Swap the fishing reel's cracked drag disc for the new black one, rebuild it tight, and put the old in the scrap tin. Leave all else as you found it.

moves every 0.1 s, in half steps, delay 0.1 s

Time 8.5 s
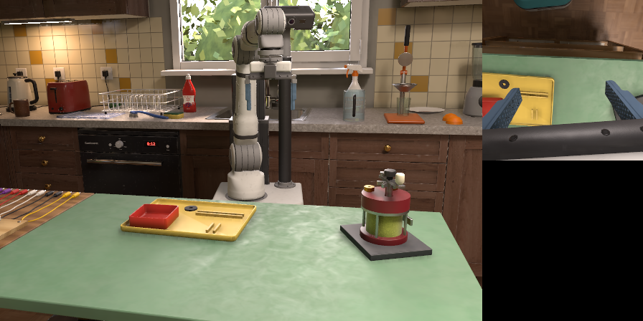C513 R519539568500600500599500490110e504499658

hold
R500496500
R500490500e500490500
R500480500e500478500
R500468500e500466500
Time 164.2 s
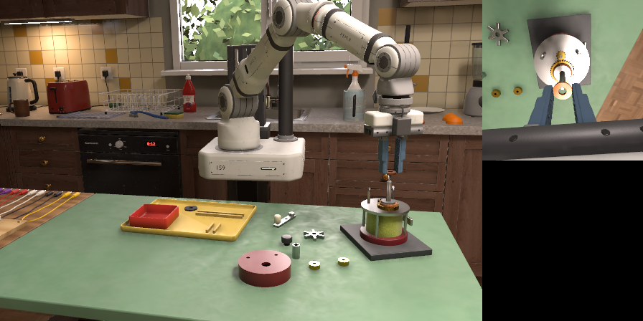C513 R579562488500600500599500517024e535478566

R455502489
R434530485
R421554484
R417570482
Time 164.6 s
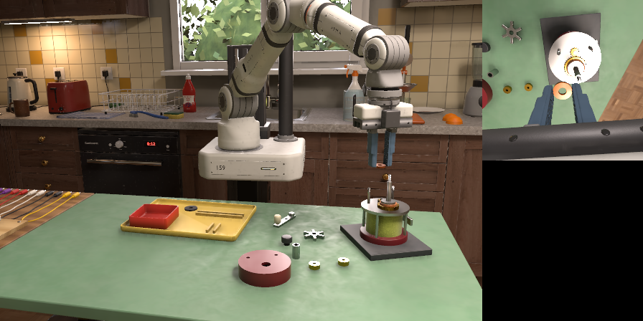C513 R571561487500600500599500517024e531476566

R417580482
R420586482
R425590484
R432594487
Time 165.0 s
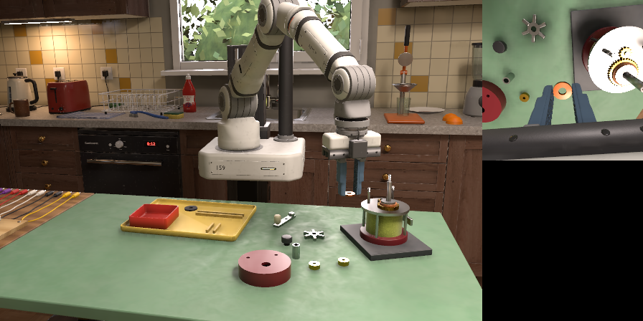C513 R552578482500600500599499517024e523479559

R445594488
R459590491
R476578496
R492564498
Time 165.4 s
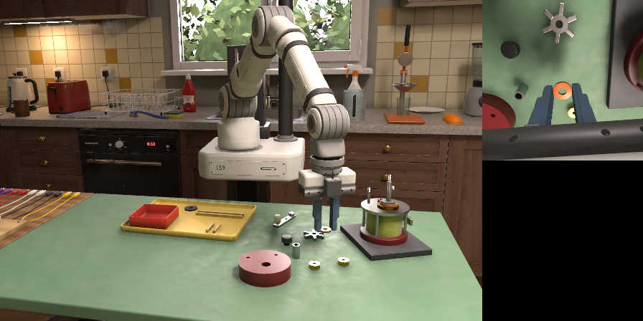C513 R542597480500600500599500517024e520487553

R500544500
R501528502
R500512500
hold
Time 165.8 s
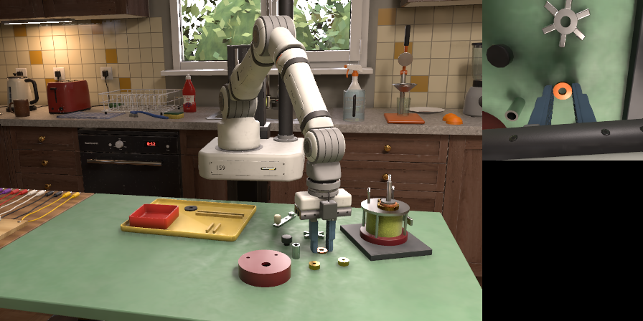C513 R541605480500600500599500517024e521491551

hold
R501504502500500500511
hold
hold
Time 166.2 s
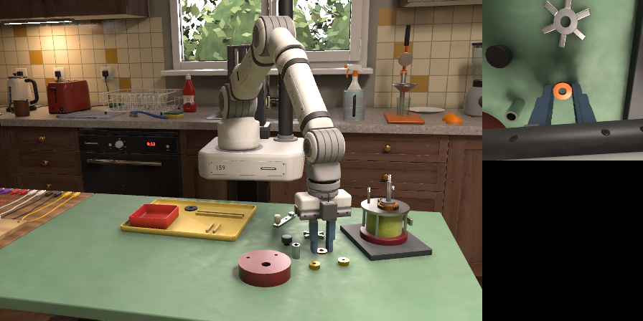C513 R541605480500600500599500517024e521491551

hold
hold
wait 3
R498494501
R500482500500500500507
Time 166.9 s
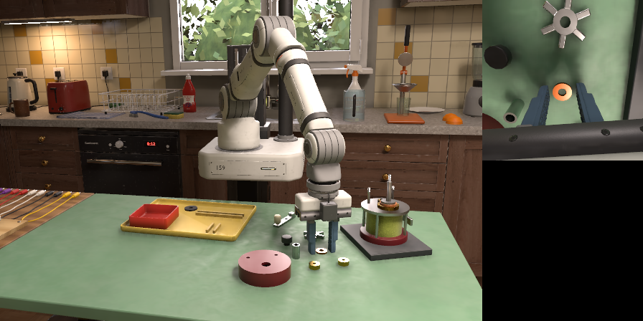C513 R541606480500600500599500517035e521491551

R503444501
R508406502
R518378503
R528374506
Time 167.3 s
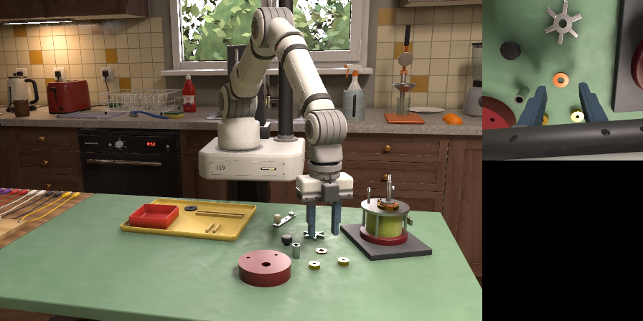C513 R543589480500600499599500517042e520482556

R546378509
R561386513
R580402518
R595418522
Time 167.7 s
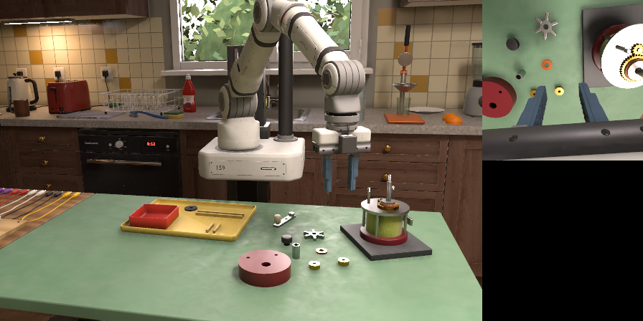C513 R554566483500600499599500517042e524474564

R609446525
R612472526
R588502519
R558520513
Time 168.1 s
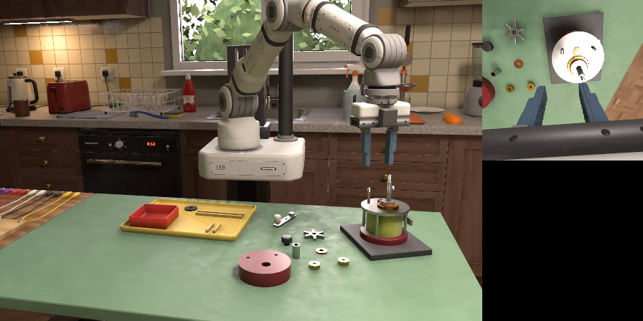C513 R576559488500600500599500517042e533476567

R525520505
R508508502
hold
hold
R500530500
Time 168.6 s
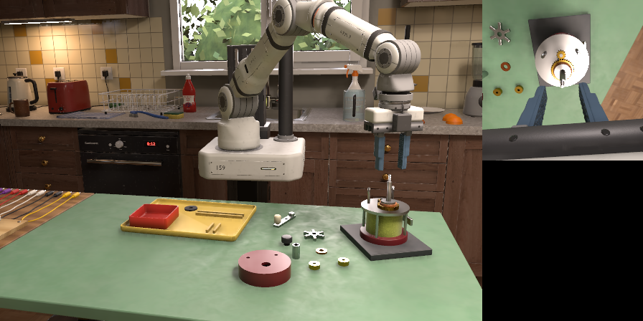C513 R579562488500600500599500517042e535478566

R500562500
R500582500
R500576500
R499556503
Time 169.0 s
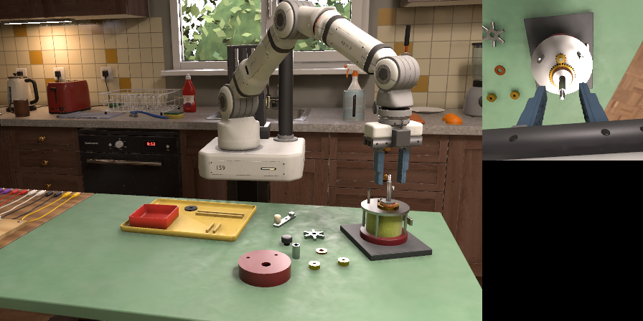C513 R579574488500600500599500517042e537482563

R499534503
R500514500
R500506500
hold
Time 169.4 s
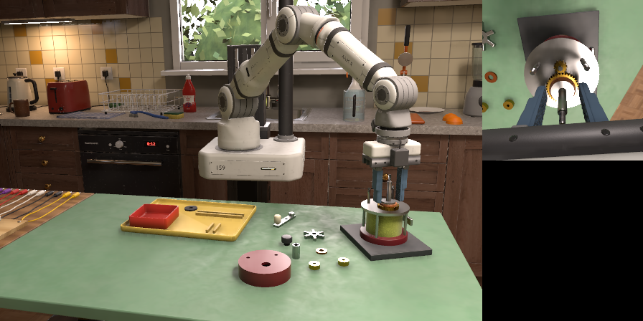C513 R579580488500600500599500517042e537484562

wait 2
R500498500500500500460
R500498500500500500460
R500500500500500500460
R500500500500500500460
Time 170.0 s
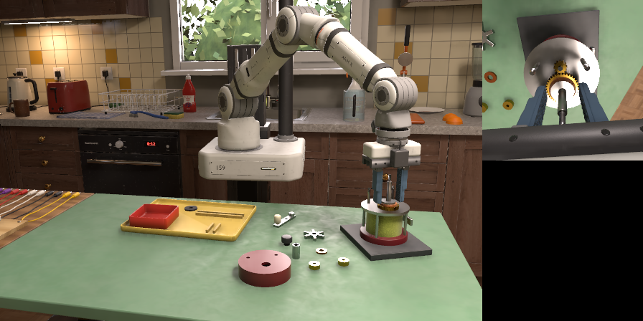C513 R579580488500600500599500517035e537484562

hold
hold
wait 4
R500484500
R500466500
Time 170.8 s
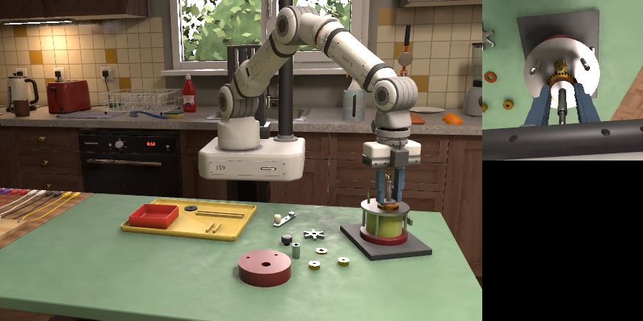C513 R579580488500600500599500517030e537484563

R500440500
R500426500
R500420500
R499424503
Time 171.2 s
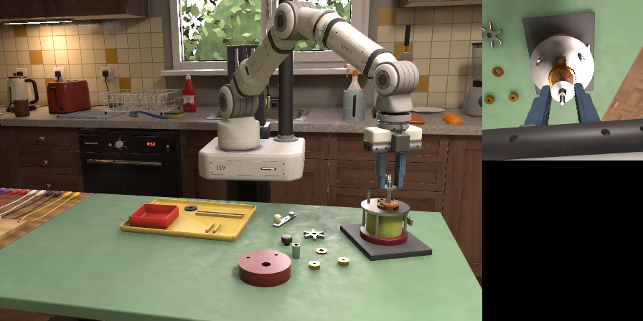C513 R579568488500600500599500517030e536479566

R495442510
R486466523
R473500543
R461528561
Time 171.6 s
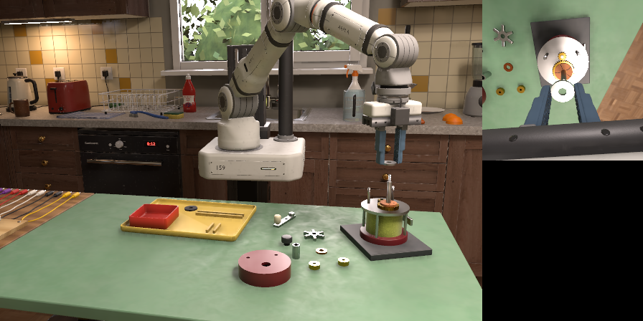C513 R577558491500600500599500517030e533472570

R452554573
R448568578
R450578577
R453584575
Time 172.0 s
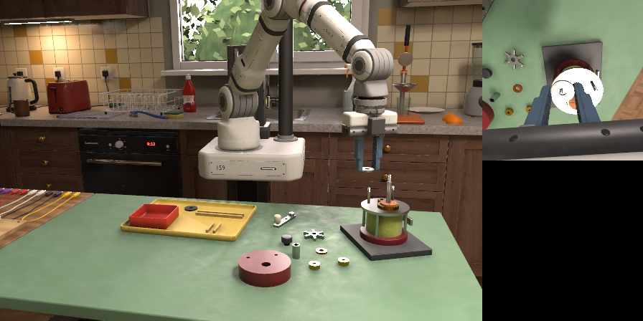C513 R568570506500600500599500517030e528464577

R455588571
R458592565
R465594553
R474592541
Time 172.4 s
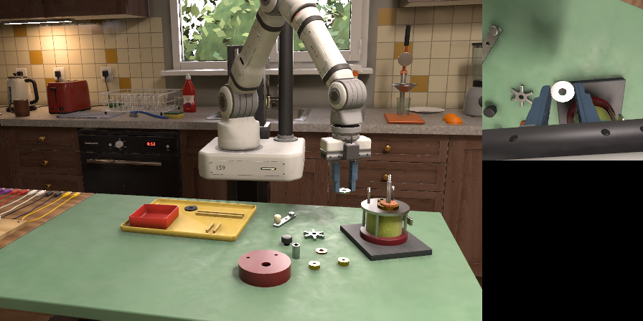C513 R559588520500600500599500517030e528464577

R486580523
R495564508
R500544500
R500528500
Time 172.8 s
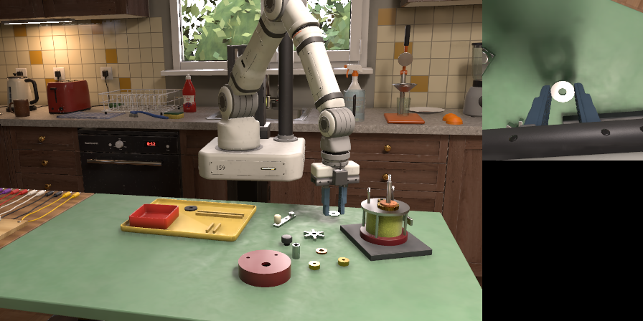C513 R556604524500600500599500517030e531470572

R500512500
hold
hold
R501502502500500500511
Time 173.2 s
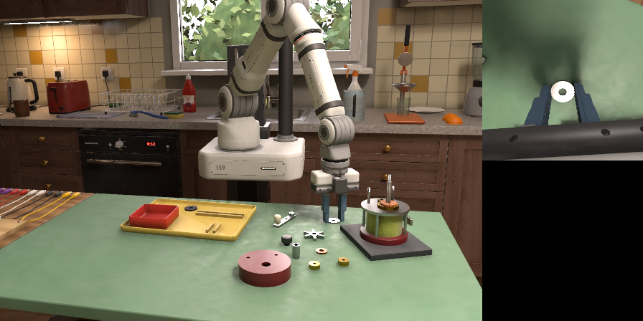C513 R556606524500600500599500517030e531471571

hold
hold
R500500500
hold
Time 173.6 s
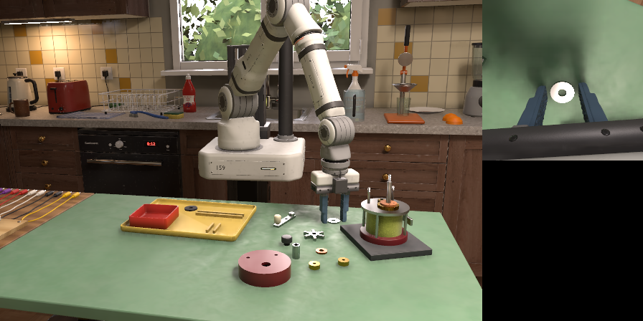C513 R557606524500600500599500517041e531471571

hold
R500494500
R499482498500500500505
R502448496
R505416490
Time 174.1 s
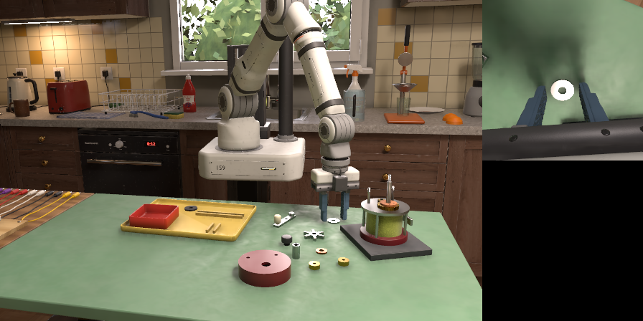C513 R557602524500600500599500517046e530469573

R515392479
R522388464
R533394448
R540404436
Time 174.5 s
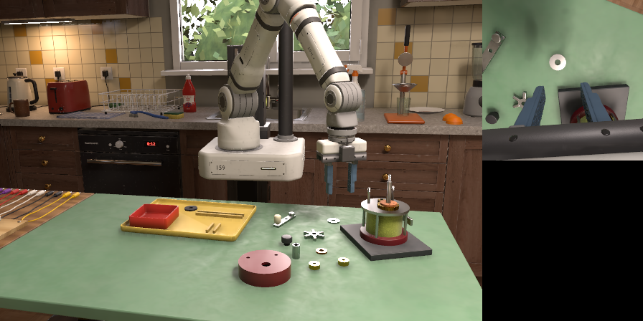C513 R561580517500600499599500517046e527462580

R548416427
R553428416
R558444408
R558458408
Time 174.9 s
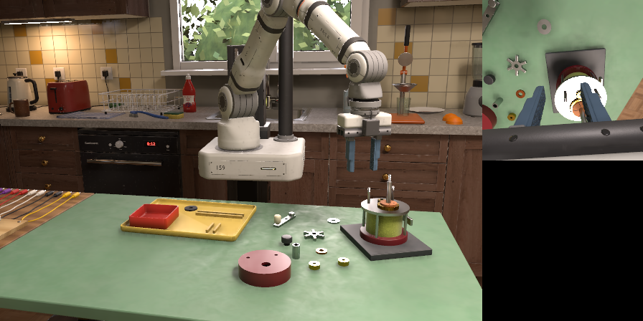C513 R571564501500600500599500517046e530467575

R549478424500500500500
R537494446
R519502471
hold
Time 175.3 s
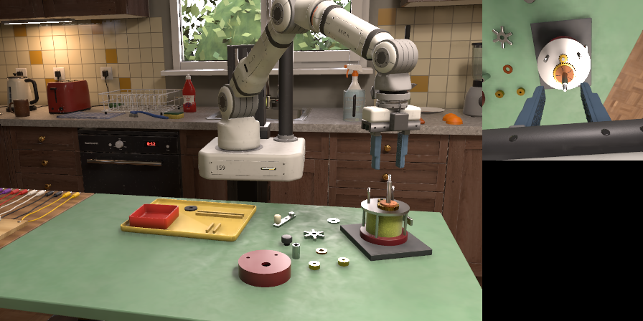C513 R579562489500600500599500517046e535478567

R502500499
hold
hold
R500534500
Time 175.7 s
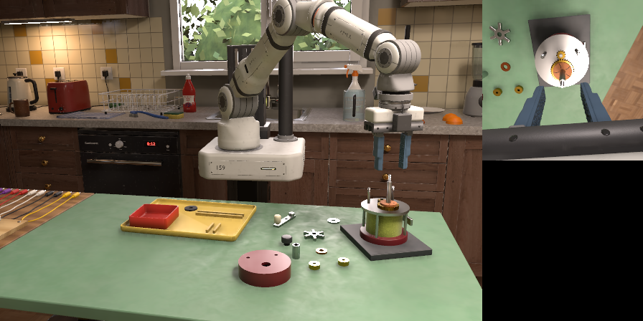C513 R579562488500600500599500517046e535478566

R498566501
R500586500
R500580500
R499558503
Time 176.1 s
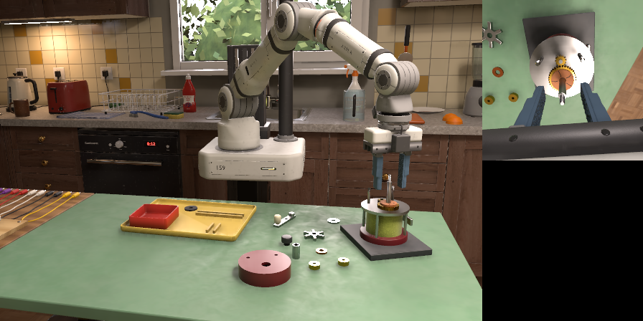C513 R579576488500600500599500517046e537483563

R498536501
R500514500
R500506500
hold
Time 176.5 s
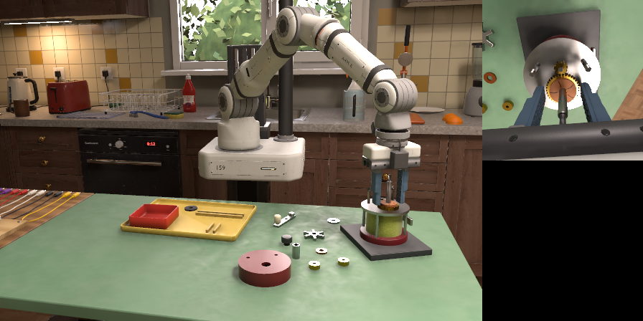C513 R579581488500600500599500517046e538484562

R500500500500500500460
R500500500500500500460
R500500500500500500460
R500498500500500500460
